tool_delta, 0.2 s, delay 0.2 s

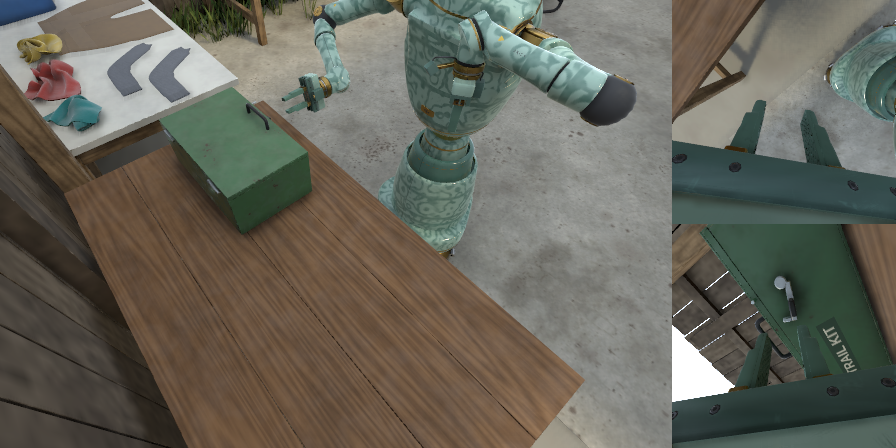R -168 738 1015, -78 -1 -63, 21 94 -27, 30. L 286 623 773, -5 98 -17, 30 17 94, 40. Base. Camera 863, -2 81 59, 100 2 0

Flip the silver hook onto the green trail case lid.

R504501499500502499500 L500500500
